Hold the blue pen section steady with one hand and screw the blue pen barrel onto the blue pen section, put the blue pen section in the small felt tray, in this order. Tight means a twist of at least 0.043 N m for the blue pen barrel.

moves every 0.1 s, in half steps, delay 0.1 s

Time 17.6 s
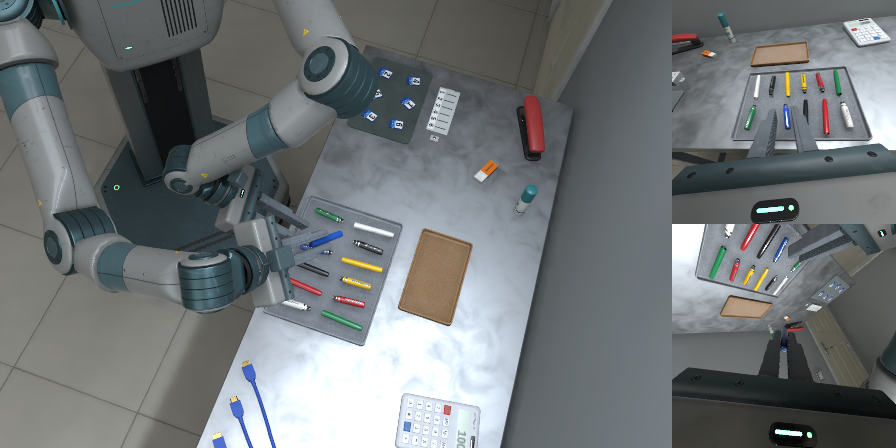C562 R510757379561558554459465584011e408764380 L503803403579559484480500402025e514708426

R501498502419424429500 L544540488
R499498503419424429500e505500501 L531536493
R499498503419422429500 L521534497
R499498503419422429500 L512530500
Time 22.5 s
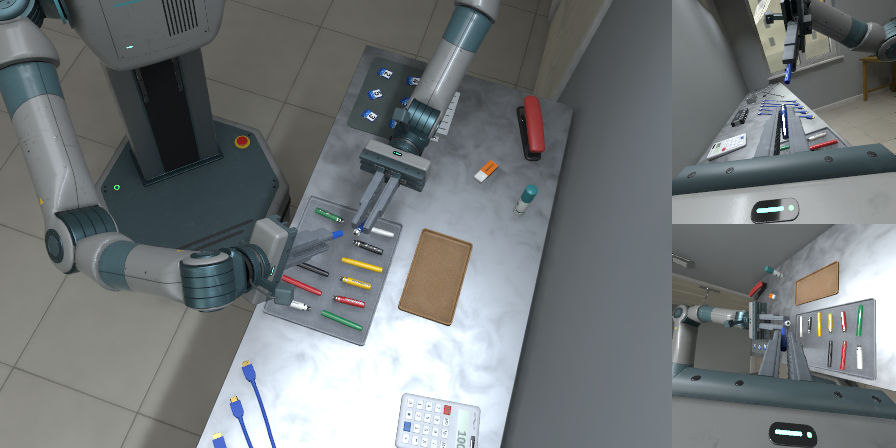C562 R511757380561558554472580446011e408764380 L527774394450502413415516550012e584725519

L479468489493530492500e496482458
L475470485497518495500e496492465
L476474486e498500480
hold
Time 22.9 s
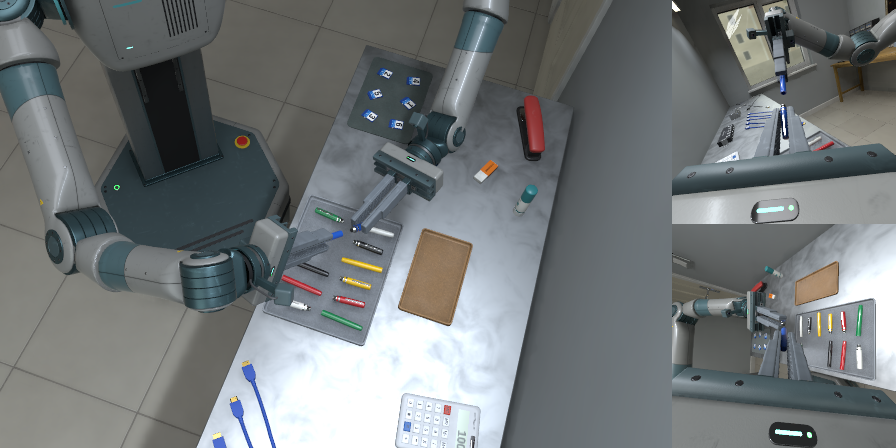C562 R511757379561558554472580446011e408764380 L525770392437501423425521562012e584722514

hold
hold
hold
hold
hold
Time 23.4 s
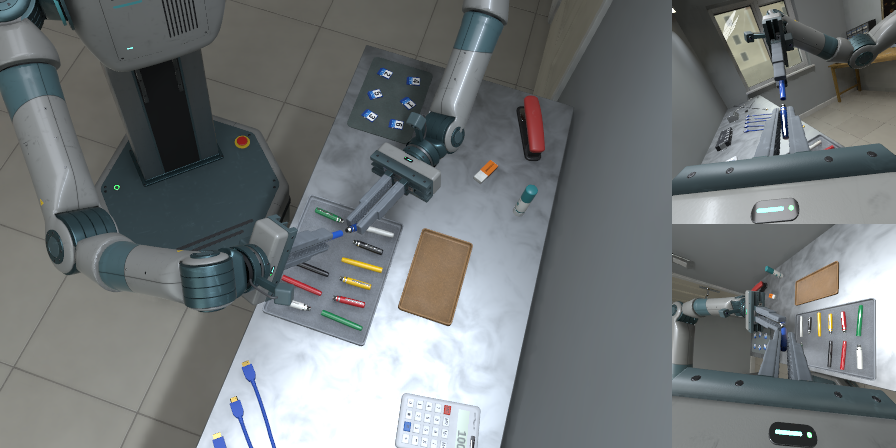C562 R511757379561558554472580446011e408764380 L524768391436501423425521562012e584723514

L496496498
hold
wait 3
R502500503
R506502506
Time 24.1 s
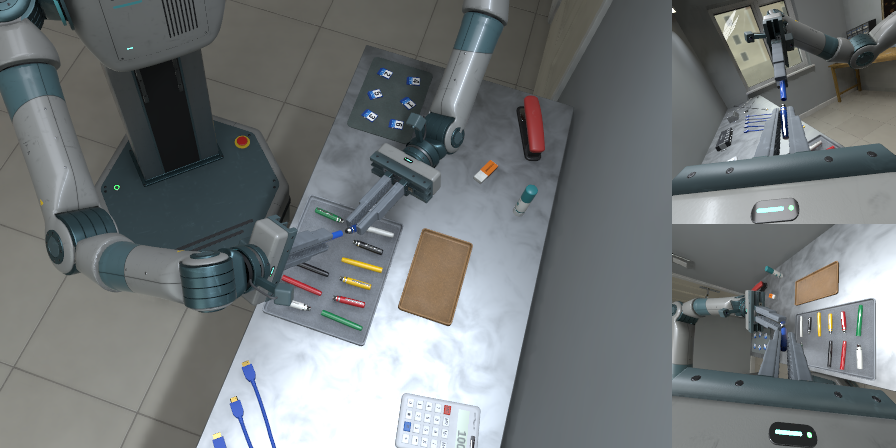C562 R511757379561558554472580446011e408764380 L524768391436502423425521562012e584722514

R510502508
R508504509
R507502508
R503502505
